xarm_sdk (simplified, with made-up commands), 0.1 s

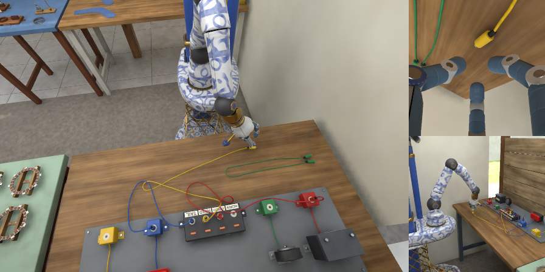R 449 186 75, 6 51 -86, -99 -7 -11, 29, tips 0 -22 147, 20 11 146, -19 11 147. Base. Camera 836 -33 764, -52 2 -85, 7 100 -2
arm.set_servo_cartesian([449.1, 186.4, 74.6, -172.7, 30.2, -82.3])
arm.set_gripper_position(172)
arm.move_thumb(0.0, -22.1, 146.8)
arm.move_index(19.6, 10.9, 146.4)
arm.move_middle(-19.4, 11.5, 147.0)
base.move(0.0, 0.0, 0.0)

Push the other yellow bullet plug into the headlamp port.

arm.set_servo_cartesian([449.2, 188.5, 67.4, -173.2, 30.3, -83.1])
arm.set_gripper_position(173)
arm.move_index(20.1, 11.6, 146.9)
arm.move_middle(-19.9, 11.1, 147.0)
base.move(0.0, 0.1, 0.0)
